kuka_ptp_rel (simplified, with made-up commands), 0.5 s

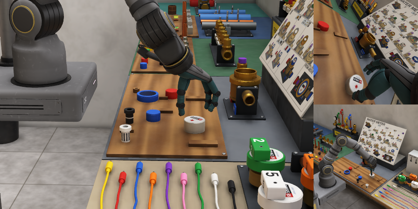R joints 22 26 -18 112 65 47 -115, 443 -169 881, 0 1 -100, 87 49 1, 57, tips 13 5 105, 20 74 105, 5 74 105. Torso joints 532. Base. Camera 389 -1261 1264, -3 95 -32, 100 3 0

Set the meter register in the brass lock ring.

PTP_REL {A1 0.52, A2 2.27, A3 1.02, A4 0.66, A5 2.55, A6 -2.21, A7 -2.92}
GRIP(57.5)
